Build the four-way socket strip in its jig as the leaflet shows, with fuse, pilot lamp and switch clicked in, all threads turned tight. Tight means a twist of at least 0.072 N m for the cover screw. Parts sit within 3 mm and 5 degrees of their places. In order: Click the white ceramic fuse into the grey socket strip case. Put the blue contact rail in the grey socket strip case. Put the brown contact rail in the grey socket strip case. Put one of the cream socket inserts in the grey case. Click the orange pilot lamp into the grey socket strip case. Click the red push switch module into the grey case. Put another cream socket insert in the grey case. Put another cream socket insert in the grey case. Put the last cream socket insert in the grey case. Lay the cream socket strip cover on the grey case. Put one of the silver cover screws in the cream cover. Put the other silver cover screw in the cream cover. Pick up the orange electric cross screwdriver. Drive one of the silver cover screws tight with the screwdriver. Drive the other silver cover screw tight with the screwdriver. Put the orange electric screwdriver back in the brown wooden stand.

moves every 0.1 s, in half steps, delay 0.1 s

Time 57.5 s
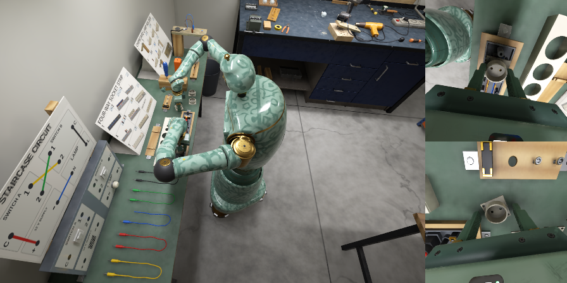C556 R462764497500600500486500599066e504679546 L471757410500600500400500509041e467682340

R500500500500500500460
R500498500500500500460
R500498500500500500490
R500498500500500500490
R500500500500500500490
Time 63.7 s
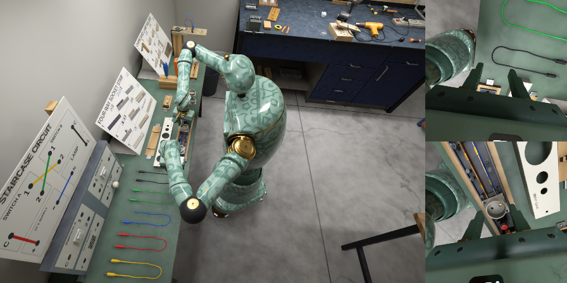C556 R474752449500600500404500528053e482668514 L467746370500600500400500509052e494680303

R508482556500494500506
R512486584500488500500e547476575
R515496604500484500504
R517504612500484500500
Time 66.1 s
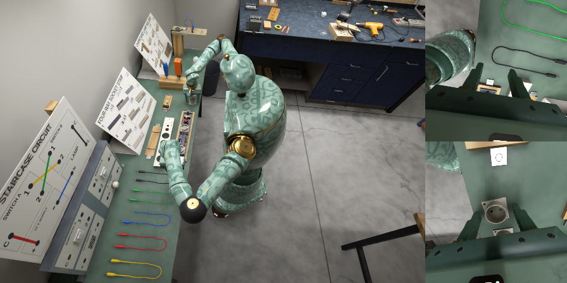C556 R484764511500600500400500496066e530685560 L467746370500600500400500509052e494680303

R500500500500500500460
R500500500500500500460
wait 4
R501490498
R501478496
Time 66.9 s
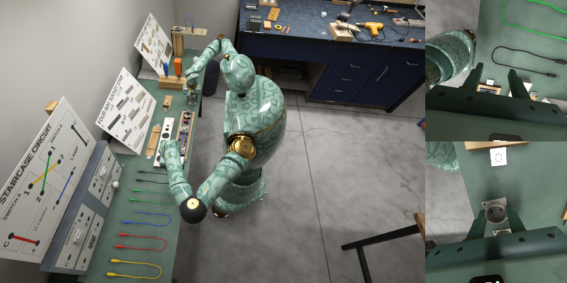C556 R483764511500600500400500496041e530685560 L467746370500600500400500509052e494680303

R499460482
R494448461500502500500
R491448428500504500500
R487454400500506500500
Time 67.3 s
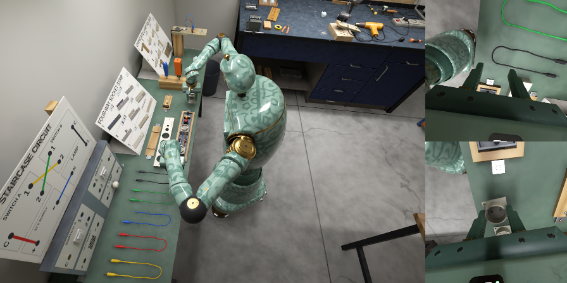C556 R483756506500600500400500497041e527682559 L467746370500600500400500509052e494680303

R486464385500506500500e394464439
R485472379498506499500
R485478379497506500500
R485484379497506500500
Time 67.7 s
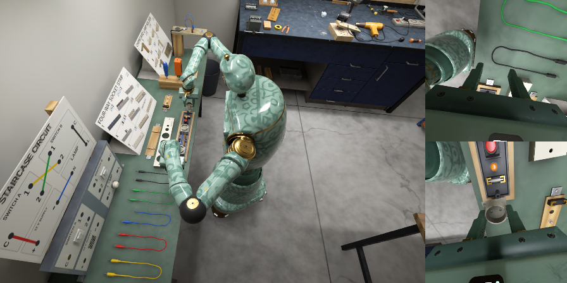C556 R479748482500600501400500502041e505675546 L467746370500600500400500509052e494680303

R486490378497506500500
R485496376499506502500
R485506379499506502500
R485514386497506500500
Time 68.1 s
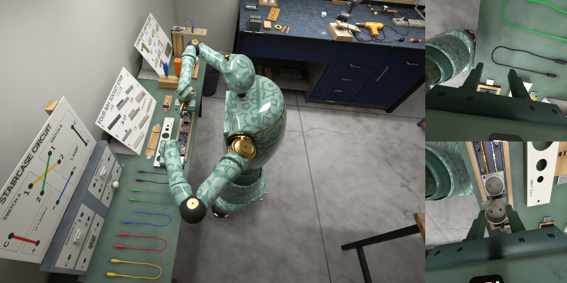C556 R476745456500600501400500506041e486674524 L467746370500600500400500509052e494680303

R489526414
R493532445
R496522475
hold
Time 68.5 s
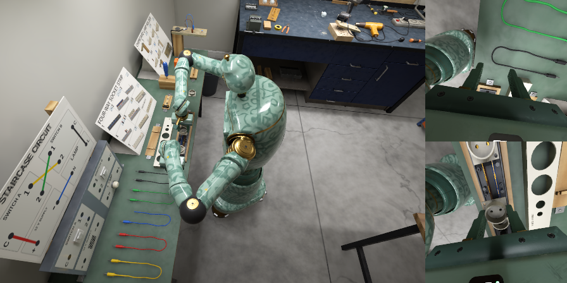C556 R473750437501600501400500509041e477679506 L467746369500600500400500509052e494680303

hold
hold
R500504500
R500510500
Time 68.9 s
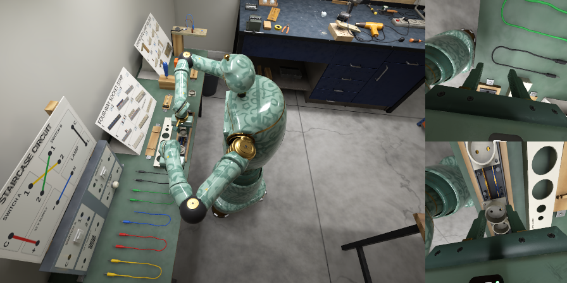C556 R473751436500600500400500509041e477680505 L467746370500600500400500509052e494680303

R500516500
R502520501
R502522501
R500518500
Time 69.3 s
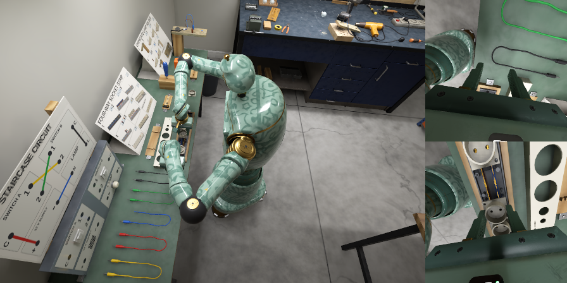C556 R473755436500600500400500509041e477682505 L467746370500600500400500509052e494680303

R500510500
hold
hold
R500506500500502500511
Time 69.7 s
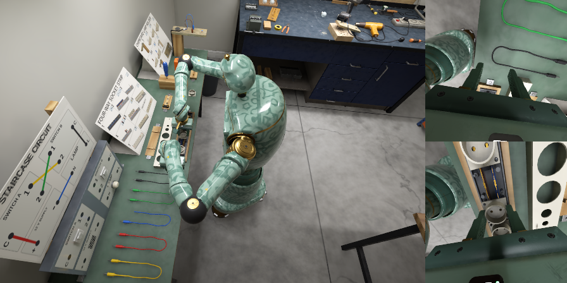C556 R473757436500600500400500509041e477683505 L467746370500600500400500509052e494680303

hold
hold
hold
R502494501
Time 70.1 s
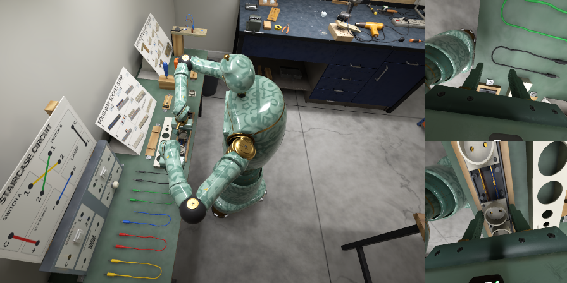C556 R473758436500600501400500510052e477684505 L467746370500600500400500509052e494680303

R502478501
R500464500
R501474498
R503490500
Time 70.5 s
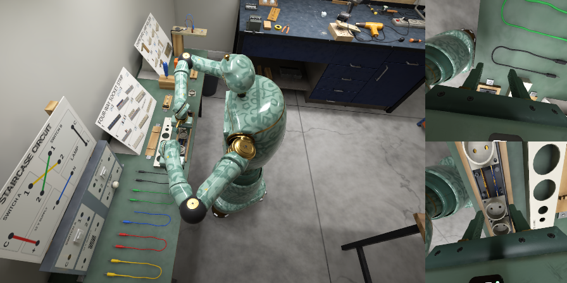C556 R473753436500600500400500510052e477681505 L467746370500600500400500509052e494680303

hold
hold
R503490530500496500500
R506482562500492500504
R508486593500488500500
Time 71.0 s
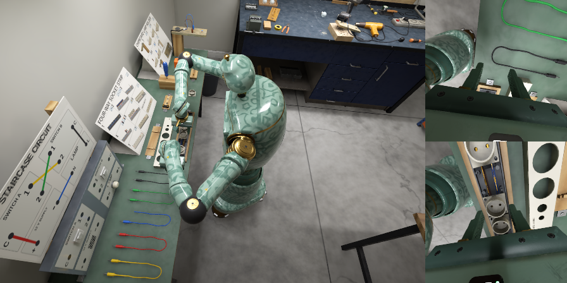C556 R473751438500600500400500508052e478679508 L467746369500600500400500509052e494680303

R511494613500482500503
R511500620500480500500
R511504623503480500503
R511506623503480500500
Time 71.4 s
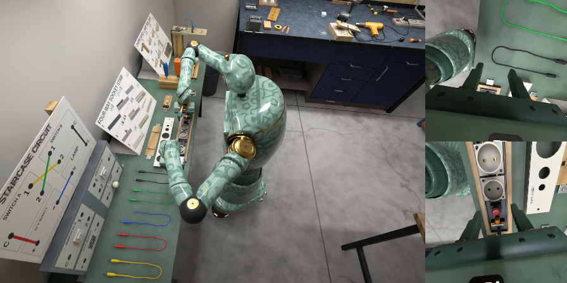C556 R475750461500600499400500496059e489676530 L467746370500600500400500509052e494680303

R514506622501480498503
R513508624501480498500
R511510623503480500500
R511510623503480500500
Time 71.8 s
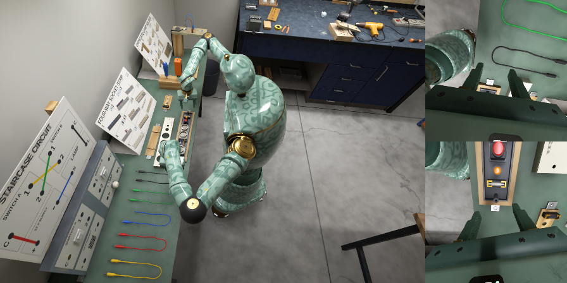C556 R478751488500600499402500481065e510677550 L467746370500600500400500509052e494680303

R511510623503480500500
R511510623503480500500
R513510617503482500500
R510510594503486500500e568534513
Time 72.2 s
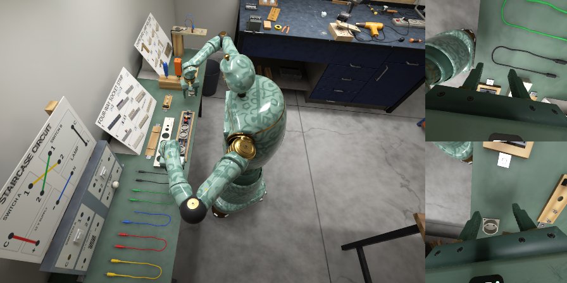C556 R480754515500600499406499466065e533682561 L467746370500600500400500509052e494680303

R507508568
R504504538501498498500
hold
hold
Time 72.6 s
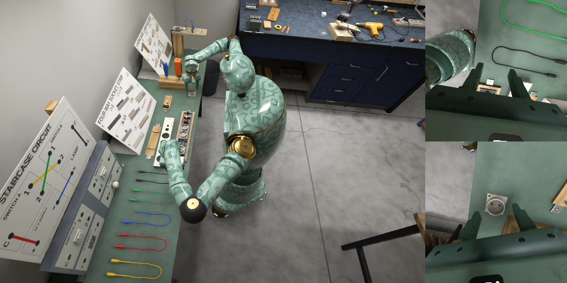C556 R482755530500600499409499459065e544687563 L467746370500600500400500509052e494680303

hold
R500522500
R501542498
R503540500
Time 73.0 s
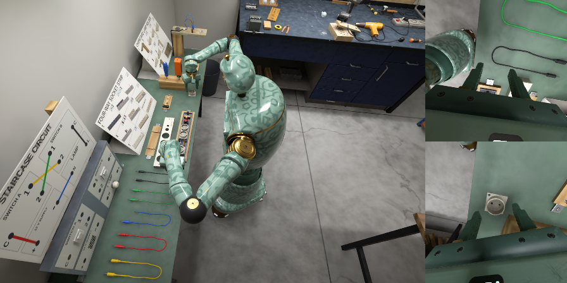C556 R482757530500600500409500460065e544687563 L467746370500600500400500509052e494680303

R503528500502500501500
R502514501
hold
hold
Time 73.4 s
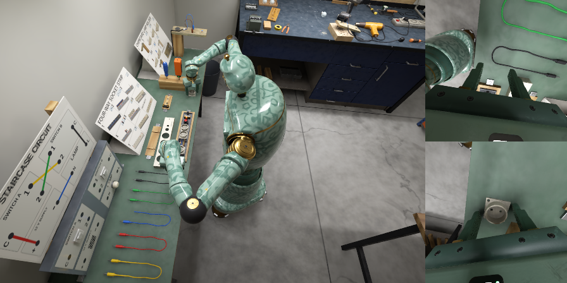C556 R482764530500600500409500459065e542688563 L467746370500600500400500509052e494680303

R501498498500500500460
R501498498500500500460
R500498500500500500460
R500500500500500500490
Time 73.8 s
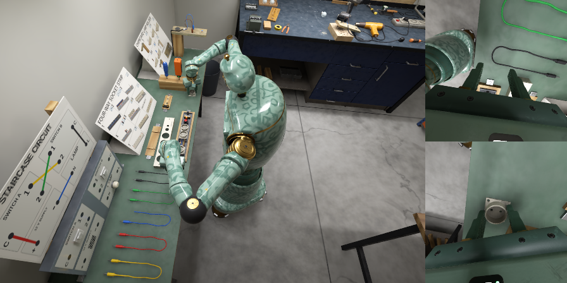C556 R482764530500600500409500459041e542688563 L467746370500600500400500509052e494680303

R500500500500500500490
R500498500500500500490
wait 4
R503500500
hold
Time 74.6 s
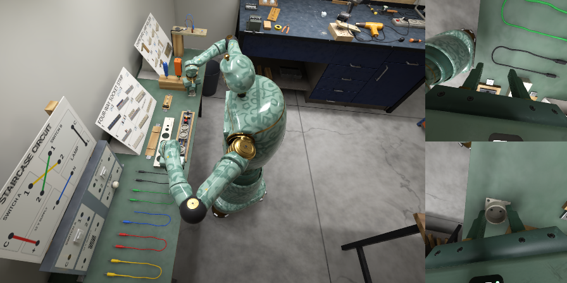C556 R482764530500600500409500459041e542688563 L467746370500600500400500509052e494680303

hold
hold
R500490500
R500478497
R497466473
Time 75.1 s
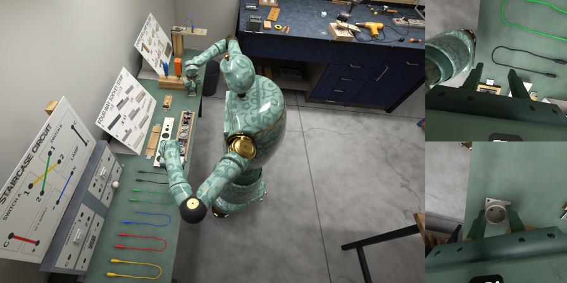C556 R482763530500600500409500459041e543688563 L467746370500600500400500509052e494680303

R495460446
R492460417500502500500
R491464391
R489470380500502500500e403468470
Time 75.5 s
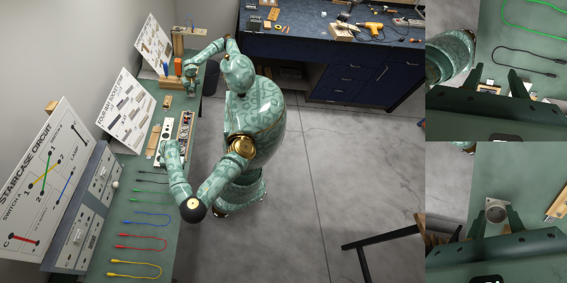C556 R481755519500600501408500460041e536685562 L467746370500600500400500509052e494680303

R489476377e393468456
R489480377497502500500e395474444
R491482374497504500500e394486434
R490486373e396492422
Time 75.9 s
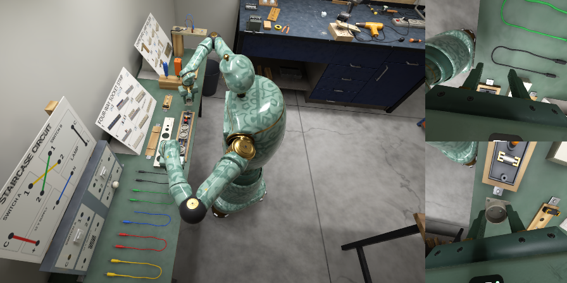C556 R478750492500600502408500462041e513678552 L467746370500600500400500509052e494680303

R489488374497502500500e404494414
R489490374497502500500
R490492376497502500500
R489496374497502500500
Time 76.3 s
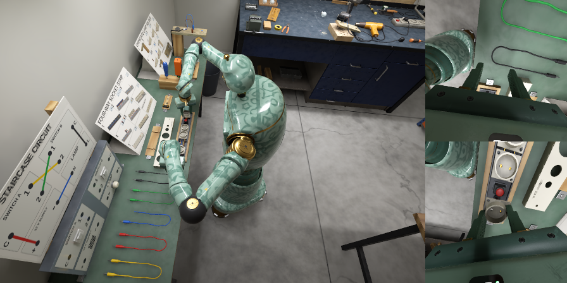C556 R476747465500600502407501464041e491677532 L467746370500600500400500509052e494680303

R489500374497502500500
R489506374499502502500
R491512381499502502500
R494522408
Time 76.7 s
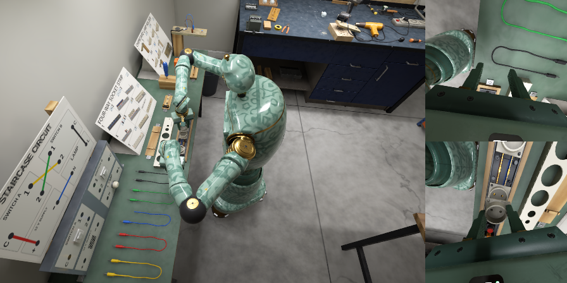C556 R473747437500600502406501465041e478678507 L467746370500600500400500509052e494680303

R493528440
R496520472
R499506492499502502500
hold
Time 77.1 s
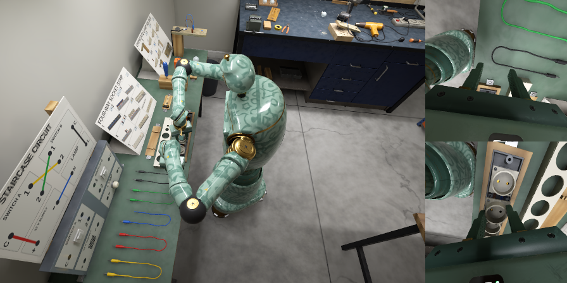C556 R472752423500600501406501466041e475682492 L467746370500600500400500509052e494680303

hold
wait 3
R499500502
hold
hold
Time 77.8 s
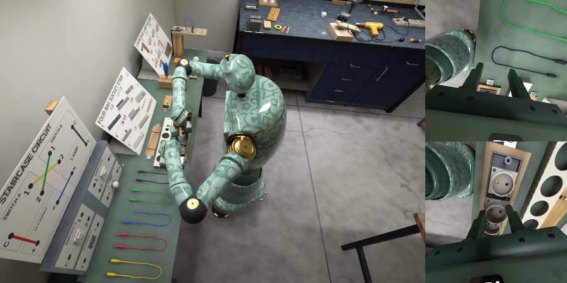C556 R472752423500600501406500467041e475682492 L467746370500600500400500509052e494680303

hold
R503500500
R503504500498500499500
R503512500
R502520501
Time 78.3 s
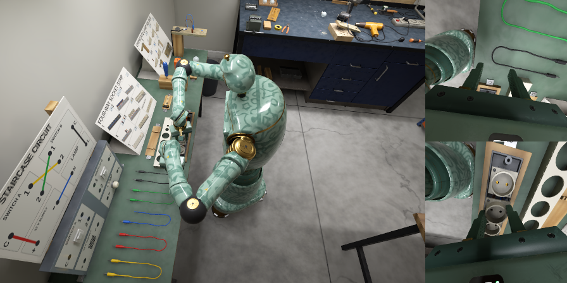C556 R472753423500600500406500467041e475683493 L467746370500600500400500509052e494680303

R500520500
R500518500
R503510500
hold
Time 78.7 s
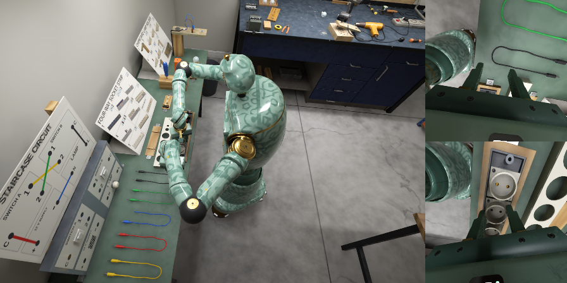C556 R472757423500600500406500467041e474685492 L467746370500600500400500509052e494680303

R502502501
hold
R502502501499500502511
hold
R500502500500500500500
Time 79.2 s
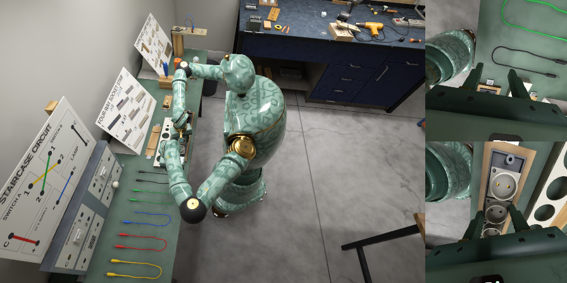C556 R472757423500600500406500467052e474685493 L467746370500600500400500509052e494680303

hold
R502496501
R502478501
R500464500
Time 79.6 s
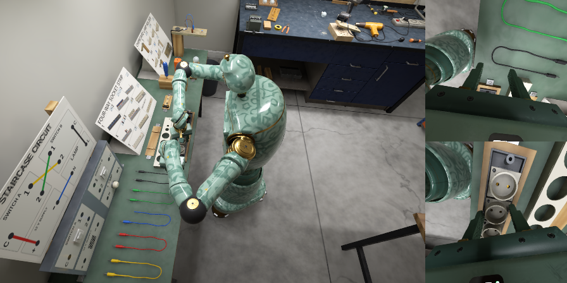C556 R472756423500600500406500467052e474686493 L467746370500600500400500509052e494680303

R501474498
R501490498
R502498501
hold
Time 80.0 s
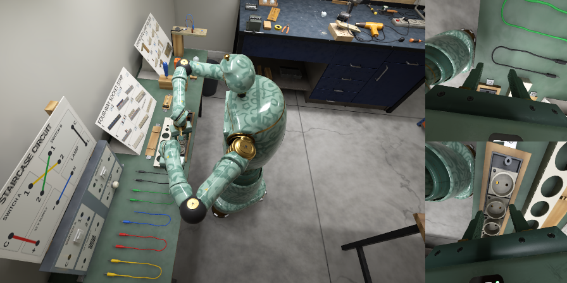C556 R472752423500600500406500467052e475682493 L467746370500600500400500509052e494680303

hold
Re502474491
Re505448484
Re509434477
